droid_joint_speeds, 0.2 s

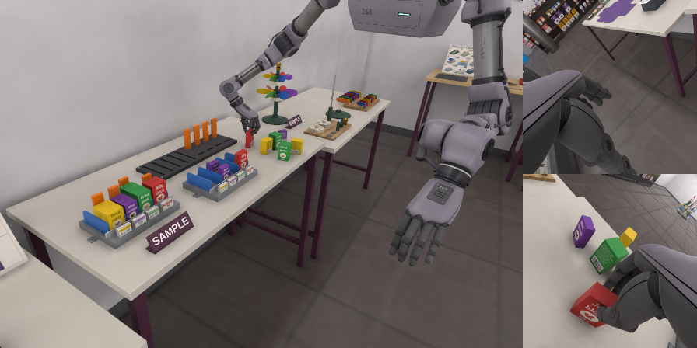R joints -16 46 63 75 -89 -153, 117 -565 79, 0 0 -100, -56 83 0, 20, tips 15 31 124, 22 66 125, 5 65 126, -11 40 63, -27 38 57. L joints 0 21 100 19 -62 4, 487 386 220, 0 0 -100, -100 0 0, 96, tips 15 12 123, 26 -105 124, 5 -106 125, -16 -106 122, -40 -102 103. Torso joints 740. Base. Camera 1101 571 660, -60 -64 -47, -74 67 4

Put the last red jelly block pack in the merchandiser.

[-0.30, 0.27, 0.47, 0.39, 0.07, 0.37, 0.95, 0.000, 0.000, 0.000, 0.000, -0.006, -0.001, 0.000, -0.006, -0.002, 0.000, 0.000, -0.007, 0.000, 0.000, -0.007, 0.01, 0.00, 0.00, 0.00, 0.00, 0.00, 0.00, 0.000, 0.000, 0.000, 0.000, 0.000, 0.000, 0.000, 0.000, 0.000, 0.000, 0.000, 0.000, 0.000, 0.000, 0.000, 0.000, 0.000, 0.000, 0.00]
